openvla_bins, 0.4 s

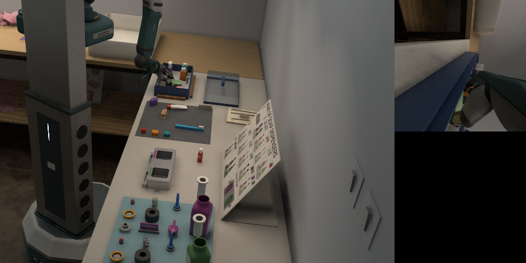R -123 -252 2347, 70 62 34, 1 -49 87, 32, tips 17 16 124, 15 79 125, 6 45 62. Base. Camera 1026, 10 -86 -51

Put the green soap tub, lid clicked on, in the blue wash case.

128 130 129 128 128 128 45 128 128 128 128 128 128 128 128 128 128 128 128
